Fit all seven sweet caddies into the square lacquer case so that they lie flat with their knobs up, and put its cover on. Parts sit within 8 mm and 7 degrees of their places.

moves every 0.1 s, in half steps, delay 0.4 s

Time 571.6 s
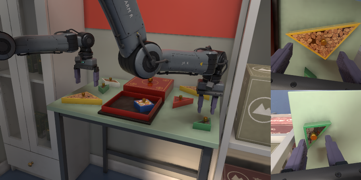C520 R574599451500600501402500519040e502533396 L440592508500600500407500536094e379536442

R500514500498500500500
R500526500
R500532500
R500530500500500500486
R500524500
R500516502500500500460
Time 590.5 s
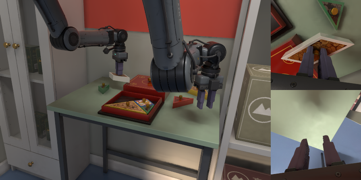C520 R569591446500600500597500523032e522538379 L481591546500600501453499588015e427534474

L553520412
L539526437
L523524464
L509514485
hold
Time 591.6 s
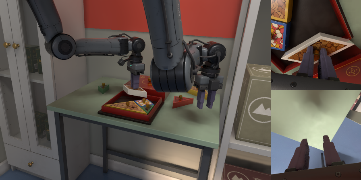C520 R569591446500600500597500523032e522538379 L500596513500600500454500589015e427537461

L500518502
L500524500
L500526500
L500524500
L500518500
L502510500
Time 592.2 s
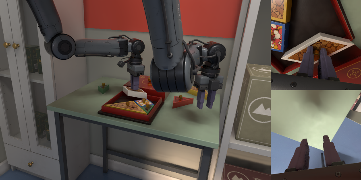C520 R569591446500600500597500523032e521538379 L500599513501600500454500589015e427538462

L500506500500500500516
L500504500
L500502500
hold
hold
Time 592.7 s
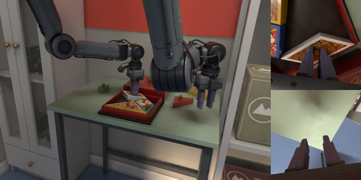C520 R569591446500600500597500523032e521538379 L500605513501600500454500589015e426537463

hold
L500496500
L500482500
L500468500
L496468504
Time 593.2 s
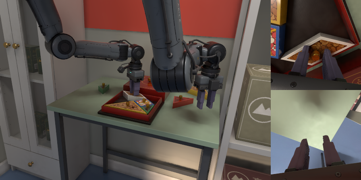C520 R569591446500600500597500523032e521538379 L500605513500600500454500589031e426537463

L487476509
L466486526
L441496546500502500509
L415500564500504500500
L402500575500504500500
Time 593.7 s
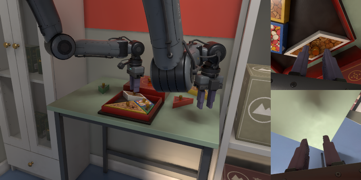C520 R569591446500600500597500523032e521538379 L500600513501600500454500589031e426538462

L396500581500504502500
L396500581500504502500
L400500577500504500500
L409500568500504500500
L432504551
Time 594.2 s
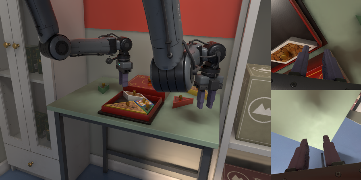C520 R569591446500600500597500523032e521538379 L480598529501600500456500590036e420539463

L459508533
L483506515
L494502504
hold
hold
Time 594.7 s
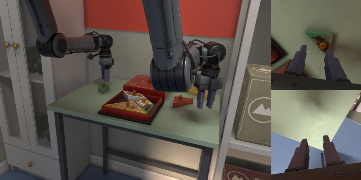C520 R569591446500600500597500523032e521538379 L457598547501600500459501591040e417538469

L500514498500502500500
L500528496
L500534496e485498513
L502530498502500502486
L500522502
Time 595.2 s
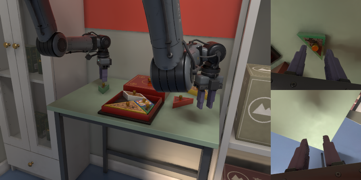C520 R569591446500600500597500523032e521538379 L455600548500600500460500591040e416538469

L500518500500500500460
L500510500
hold
hold
hold
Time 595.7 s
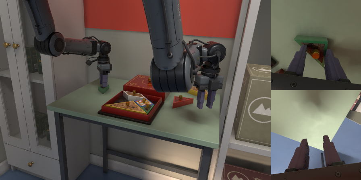C520 R569591446500600500597500523032e522538379 L455607548499600500460499592040e413537472

hold
L500498498
L506484494500496500500
L515466485500488500500
L535442466500474500500
L556428446500458500500
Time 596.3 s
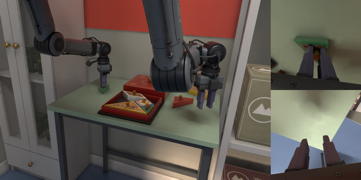C520 R569591446500600500597500523032e522538379 L455608548500600500460500592014e413537472

L573438429500440500500
L584458418500424500500
L589480412500416500500
L589494412498414500500
L588500414498414498500
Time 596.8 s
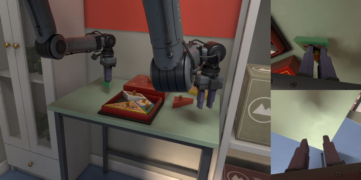C520 R569591446500600500597500523032e522538379 L465595539500600501438499578014e417539464

L588500416500418498500
L580500420500428500500
L571500431500442500500
L552510452500460500500
L530518470500476498500
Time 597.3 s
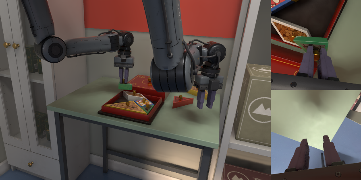C520 R569591446500600500597500523032e522538379 L488591515500600500401500510014e419540457

L511524487
L502524494500498500500
L500516500
hold
hold
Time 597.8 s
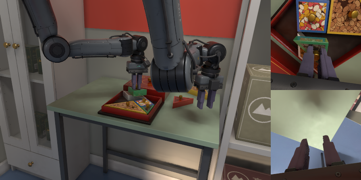C520 R569591446500600500597500523032e522538379 L502594500500600500405500470014e424539457

hold
L502500500
L502504500498500498500
L500510500
L498516500500500500500
L500522500
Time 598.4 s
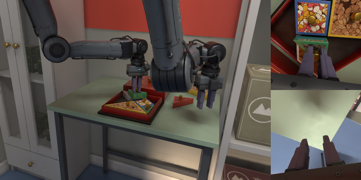C520 R569591446500600500597500523032e522538379 L503596500500600500405500470014e424539456

L500526500
L500524500
L500520500
L500512500
L500508500500500500517
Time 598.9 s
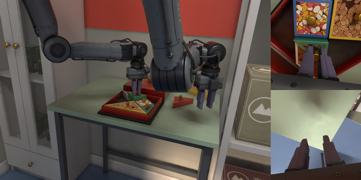C520 R569591446500600500597500523032e522538379 L503601500500600500405500470014e425539455

hold
hold
hold
L500498500
L500488500
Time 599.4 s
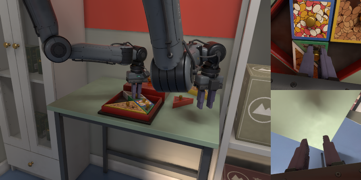C520 R569591446500600500597500523032e522538379 L503605500500600500405500470014e425539455

L500474500
L500454500
L500440500
L500446500
L500466500
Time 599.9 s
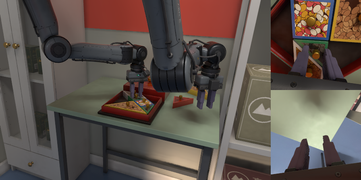C520 R569591446500600500597500523032e522538379 L503603500500600500405500470031e425539455

L500484500
hold
hold
hold
B500500502
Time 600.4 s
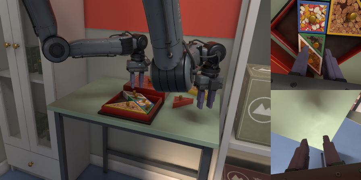C520 R569591446500600500597500523032e522538379 L503591500500600500405500470031e423539457

B499498507
B499496515
B498494524
B498492532
B497489539
B497487546
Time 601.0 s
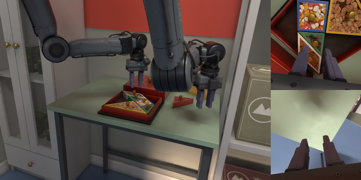C520 R569591447500600500597500525032e522538379 L501590501500600500405500468031e423539456

B497486552
B497485558
B496483564
B496482569
B496480572
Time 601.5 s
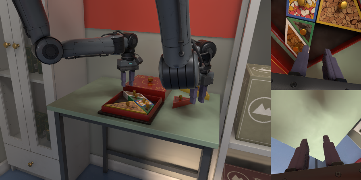C520 R564591459500600500592500538032e527538385 L490591503500600500411500455031e419539449

B495479576
B495479579
B496479580
B496478581
B496478582
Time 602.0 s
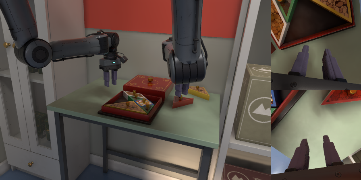C520 R551591480500600500579500561032e534538398 L468590503500600500425500434031e414539433

B495478581
B495479580
B496479578
B496480575
B496481571
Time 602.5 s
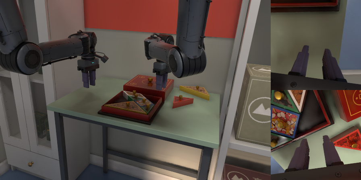C520 R527591500500600500554500584032e539538419 L441591494501600500452500412031e414539408

B496482566
B496484561
B496485556
B497487550
B498489543
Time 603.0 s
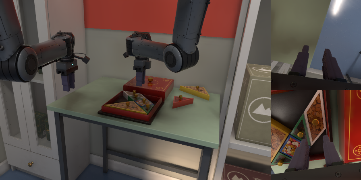C520 R505591510501600500531500595032e537538433 L424591482501600500476500403031e419539393

B498491535
B498492528
B498494520
B499497512
hold
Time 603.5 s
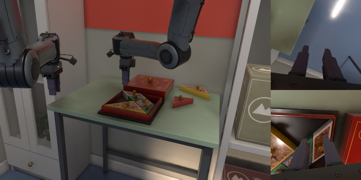C520 R486591513500600500511500599032e533538446 L412590469500600500496500400031e427539380

hold
hold
hold
hold
R502500500500500500509
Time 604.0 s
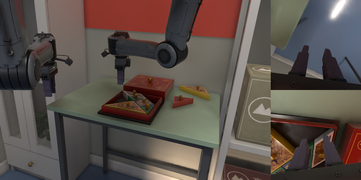C520 R482591513500600500507500600032e532538448 L410591466500600500500500400031e428539377

R516500505500494500500
R535500513500488500500
R565500523500478500500
R592500533500468500500
R612500538500454500500
R617500541500444500500
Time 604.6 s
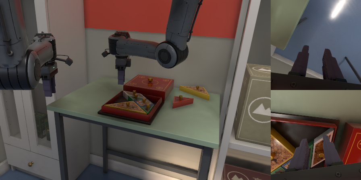C520 R485591514500600500504500600032e534538447 L410591466500600500500500400031e428539378

R619500543500438500500
R619500543500432500500
R619500543500430500500
R621500543502430498500
R621500543502432498500
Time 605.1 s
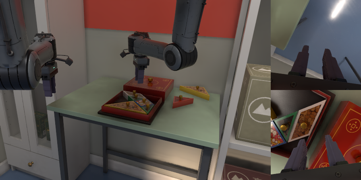C520 R509591522500600500470500595041e539539443 L411591466500600500500500400031e428539378

R621500543500432500500
R621500543500430500500
R619498543502432498500
R619500541502436498500
R619504541500440500500
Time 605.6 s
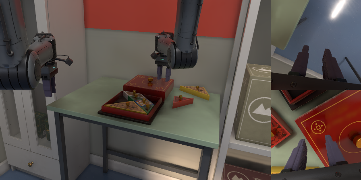C520 R543591533500600500418500557041e541539444 L410591466500600500500500400031e428539378

R613520540500450500500
R602534537502462498500
R572536525500474498500
R545528515500484500500
R522516508
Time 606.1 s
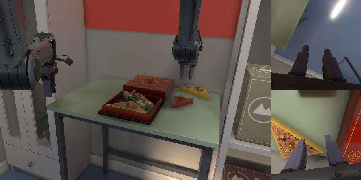C520 R579592545499600500400499493041e551531462 L410591466500600500500500400031e428539377

hold
hold
hold
R500516498502500498500
R500530498
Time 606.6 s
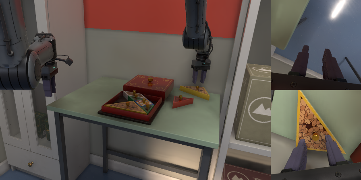C520 R594599550499600500403499476041e559525469 L411591466500600500500500400031e428539377

R498534498500500498500
R498530502500500498486
R500524500
R502516498500500500460
R502508500
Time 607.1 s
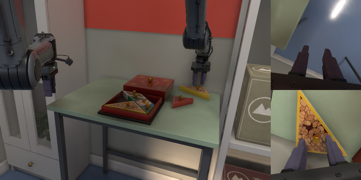C520 R594602550500600500403500476041e559525469 L410591466500600500500500400031e428539378

hold
hold
R498498500
R498484500
R496464498500502500500
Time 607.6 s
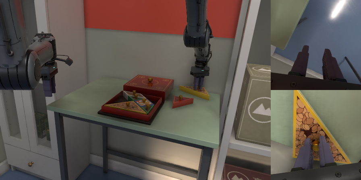C520 R594608550501600500403501476016e560524471 L410591466500600500500500400031e428539378

R483440487500506500500
R464426471500512500500
R436438449500520500500
R414460436500526500500
R401482429498528500500
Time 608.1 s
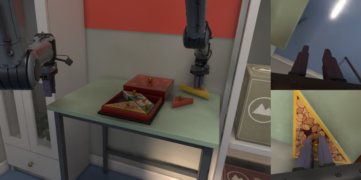C520 R593603549501600500403501477015e557527466 L411591466500600500500500400031e428539378

R395494428498530502500
R393500432498532502500
R392502436500532500500
R390500440500532500500
R388500442500532502500
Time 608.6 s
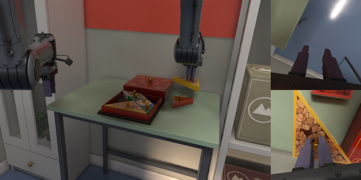C520 R575591536502600501400502495015e547537449 L410591466500600500500500400031e428539378

R388500444500530502500
R386500448498530502500
R385500452498532500500
R383500455500532500500
R383500457500532502500
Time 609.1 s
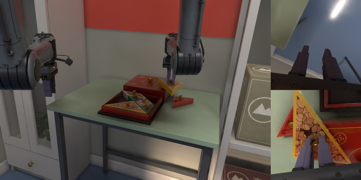C520 R545591519501600501403501525015e542541429 L410591466500600500500500400031e428539378

R381500459500532502500
R378500463500530500500
R384500469500528500500
R403498477500524502500
R427500483500518500500
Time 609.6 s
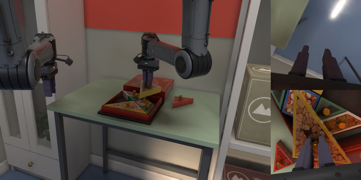C520 R513591506501600500415501553015e545541424 L411591466500600500500500400031e428539378

R457508491500512500500
R482518497
R496524498
R500524498
R500516500
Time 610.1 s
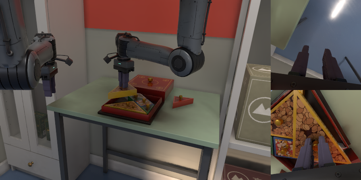C520 R484591498501600500431501572015e541541433 L410591466500600500500500400031e428539378

R500504502
hold
hold
hold
hold
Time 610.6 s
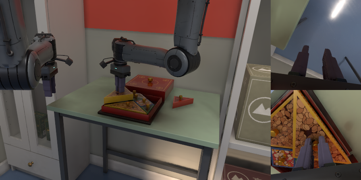C520 R483596498501600500432501573015e538541430 L410591466500600500500500400031e428539378

R500500500
R500504502
R500510502
R500516500500500502500
R500522500
R500526500
R500524500
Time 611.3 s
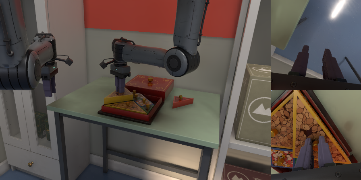C520 R483598498501600500432501573015e538541430 L411591466500600500500500400031e428539378

R500518500
R500512500
R500508502500500500516
hold
hold
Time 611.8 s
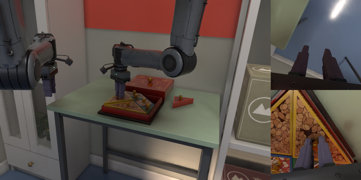C520 R483604498500600500432500573015e535541428 L410591466500600500500500400031e428539378

hold
hold
hold
R500498498
R500484498
